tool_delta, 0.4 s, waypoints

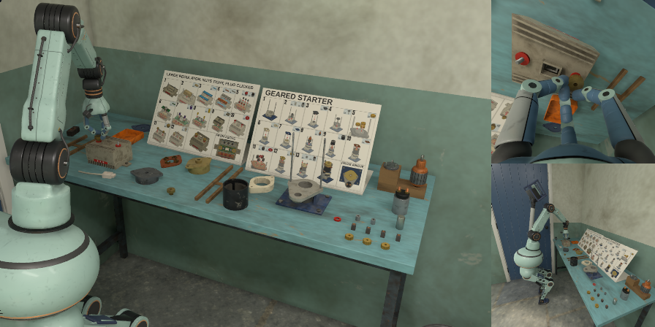R -522 689 1623, 0 100 0, -84 0 54, 14, tips 0 -15 145, -9 12 136, -9 -12 138. Base. Camera 783, 1 44 90, 100 -1 0

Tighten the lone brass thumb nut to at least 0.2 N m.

R503501501501501513491t500521489i498481495m520505492 B500500500
